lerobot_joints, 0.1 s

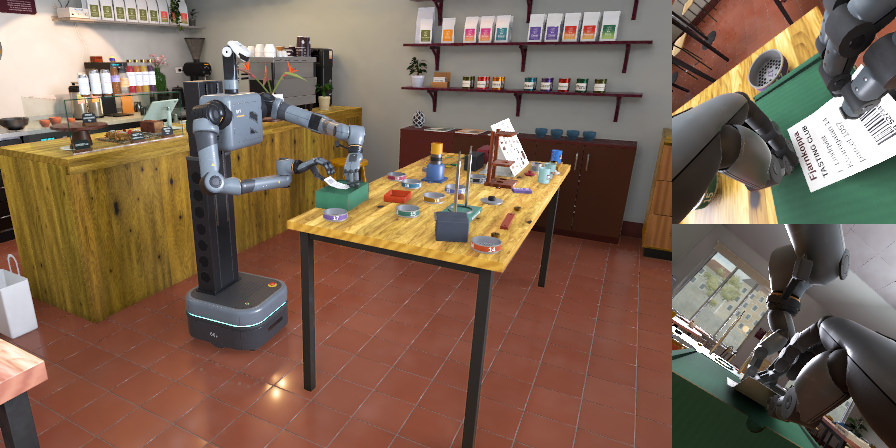R joints 11 22 -55 103 -71 -60 91, 548 -10 120, 82 -2 -57, 57 -1 82, 29, tips 16 24 124, 26 70 125, 6 70 125, -15 70 121. L joints 68 27 -59 69 79 -68 -31, 655 -3 88, 3 20 -98, -20 96 19, 0, tips 13 -42 122, 23 -44 122, 6 -49 123, -13 -52 121. Torso joints 633. Base. Camera 1480 -1944 615, -40 86 -32, 91 42 0
{"right_j1.pos": 10.9, "right_j2.pos": 22.1, "right_j3.pos": -54.7, "right_j4.pos": 102.9, "right_j5.pos": -71.1, "right_j6.pos": -59.9, "right_j7.pos": 90.6, "right_grip.pos": 30, "right_thumb_x.pos": 16.1, "right_thumb_y.pos": 24.2, "right_thumb_z.pos": 123.5, "right_index_x.pos": 25.6, "right_index_y.pos": 69.8, "right_index_z.pos": 124.7, "right_middle_x.pos": 5.6, "right_middle_y.pos": 70.1, "right_middle_z.pos": 124.8, "right_ring_x.pos": -14.6, "right_ring_y.pos": 69.7, "right_ring_z.pos": 120.6, "left_j1.pos": 67.7, "left_j2.pos": 26.8, "left_j3.pos": -58.6, "left_j4.pos": 69.1, "left_j5.pos": 79.4, "left_j6.pos": -68.0, "left_j7.pos": -31.0, "left_grip.pos": 0, "left_thumb_x.pos": 13.0, "left_thumb_y.pos": -41.7, "left_thumb_z.pos": 122.1, "left_index_x.pos": 23.3, "left_index_y.pos": -44.2, "left_index_z.pos": 121.7, "left_middle_x.pos": 5.6, "left_middle_y.pos": -49.2, "left_middle_z.pos": 122.7, "left_ring_x.pos": -13.0, "left_ring_y.pos": -51.5, "left_ring_z.pos": 120.7, "t1.pos": 633.1, "forward.pos": 0.0, "left.pos": 0.0, "turn_left.pos": 0.0}

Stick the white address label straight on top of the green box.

{"right_j1.pos": 11.1, "right_j2.pos": 22.0, "right_j3.pos": -54.6, "right_j4.pos": 102.6, "right_j5.pos": -70.8, "right_j6.pos": -59.7, "right_j7.pos": 90.6, "right_grip.pos": 28, "right_thumb_x.pos": 17.0, "right_thumb_y.pos": 24.2, "right_thumb_z.pos": 123.5, "right_index_x.pos": 25.6, "right_index_y.pos": 65.8, "right_index_z.pos": 124.7, "right_middle_x.pos": 5.6, "right_middle_y.pos": 65.1, "right_middle_z.pos": 124.8, "right_ring_x.pos": -14.6, "right_ring_y.pos": 65.7, "right_ring_z.pos": 120.6, "left_j1.pos": 67.3, "left_j2.pos": 26.2, "left_j3.pos": -58.9, "left_j4.pos": 67.7, "left_j5.pos": 79.6, "left_j6.pos": -67.5, "left_j7.pos": -32.0, "left_grip.pos": 0, "left_thumb_x.pos": 21.0, "left_thumb_y.pos": -71.7, "left_thumb_z.pos": 108.1, "left_index_x.pos": 22.3, "left_index_y.pos": -33.2, "left_index_z.pos": 115.7, "left_middle_x.pos": 5.6, "left_middle_y.pos": -43.2, "left_middle_z.pos": 119.7, "left_ring_x.pos": -12.6, "left_ring_y.pos": -51.0, "left_ring_z.pos": 120.8, "t1.pos": 632.5, "forward.pos": 0.1, "left.pos": 0.0, "turn_left.pos": 0.0}
